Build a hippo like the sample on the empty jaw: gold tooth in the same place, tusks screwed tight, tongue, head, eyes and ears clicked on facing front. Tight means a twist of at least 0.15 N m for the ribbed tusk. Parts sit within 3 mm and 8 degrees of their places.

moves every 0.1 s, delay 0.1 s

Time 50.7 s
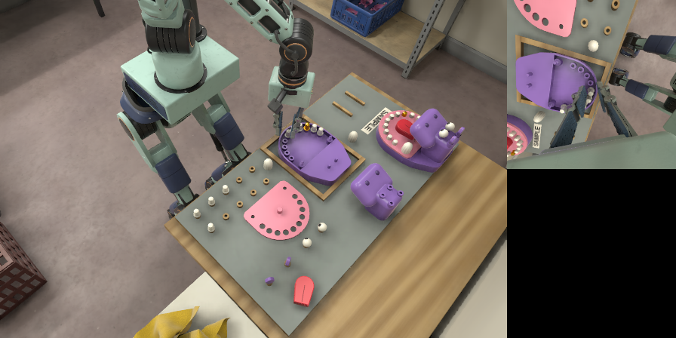C558 R515696403500600500403501524026e449571418

R461500460500490501500
R460501459500490501500
R462501461500491500500e473506492
R462501460500491500500e472508489
R460502458500490501500e473509488
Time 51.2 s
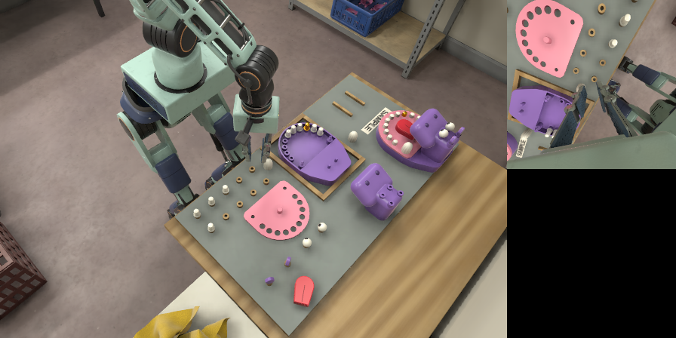C558 R494696382501600500400501507026e434572417

R462503462499491501500e476510489
R468504467499492501500e479510490
R477505477499494501500e486508491
R490505488e494505494
R497504497e500501497
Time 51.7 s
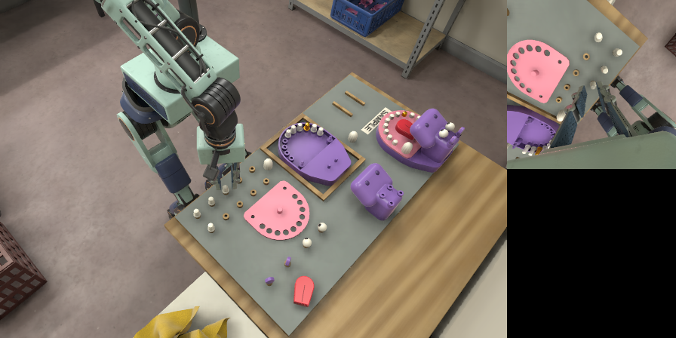C558 R477698365500600500400500493026e421578410

R501502500e503500499
Re502499500
R500500500500500500500
hold
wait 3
R500506500
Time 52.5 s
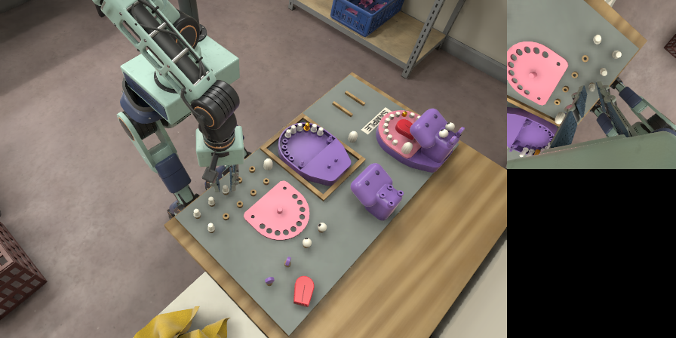C558 R477698365500600500400500493026e420578409

R500511501
R500512501
R500509501
R499505501
hold
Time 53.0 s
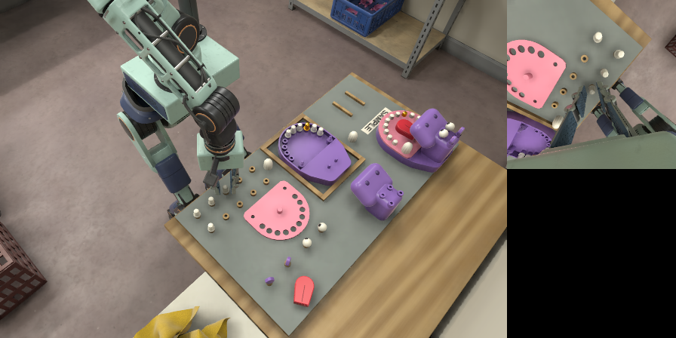C558 R477703365500600500400500493026e421580407

R500500500
R500500499500500500474
hold
R500500500
hold
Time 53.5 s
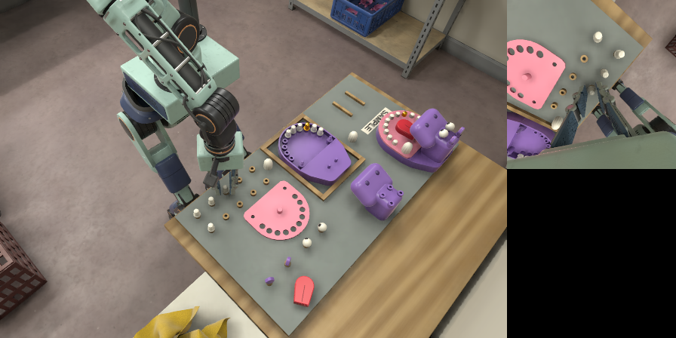C558 R477703365500600500400500493018e421580407

hold
hold
R500498500
R500490500
R502482502
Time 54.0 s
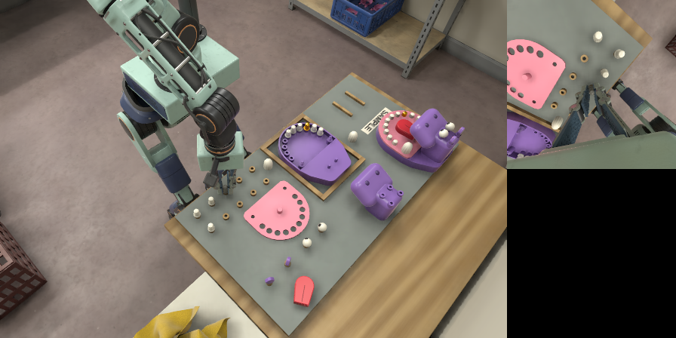C558 R477703365500600500400500493012e421580407

R511478510
R521478520e510490517
R530485529e515491514
R535493533e519492508
R538495535e521493506
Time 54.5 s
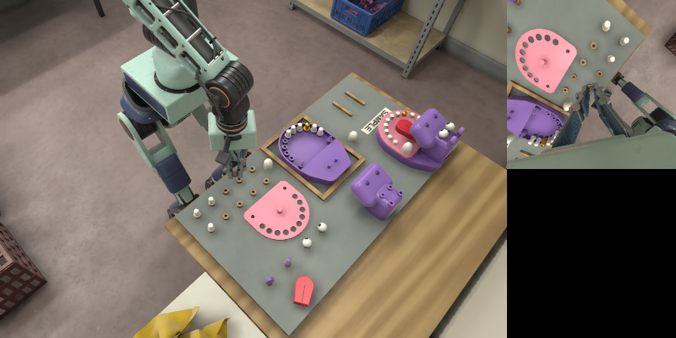C558 R485693373500600499400500493012e426574415

R539496536e521494505
R538497536e521496503
R537497534e521498501
R536499533e521500498
R532502529e520501494
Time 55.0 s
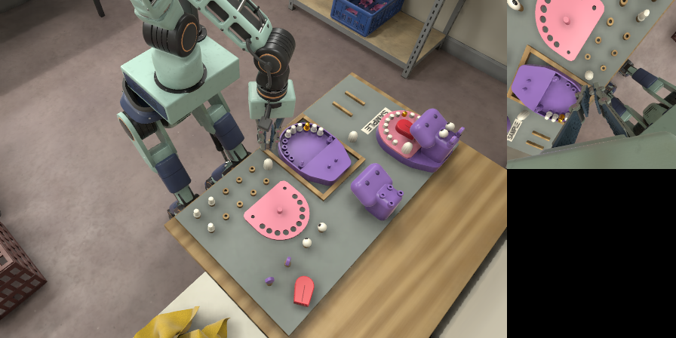C558 R506691392499600499400499493012e438572418

R522511521e517504489
R513518512
R506515505
R502507501
hold
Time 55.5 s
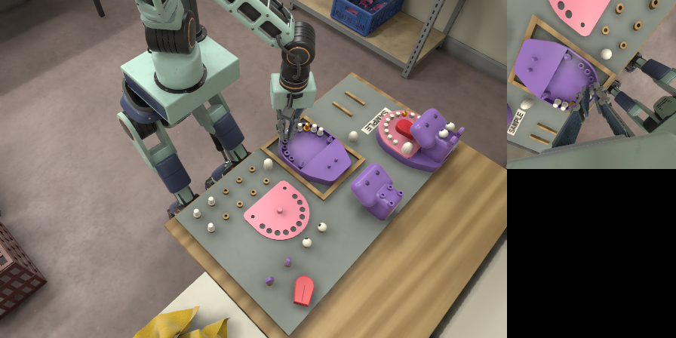C558 R516696401499600500400499493012e447574413

hold
hold
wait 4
R500501500
R499502500
R499504500
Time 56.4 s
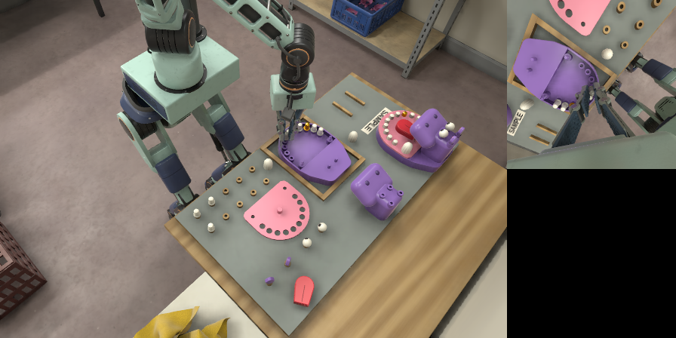C558 R516697401500600500400500493012e448574412

R500505500
R500505500
R500505500
R500505501
R500504501
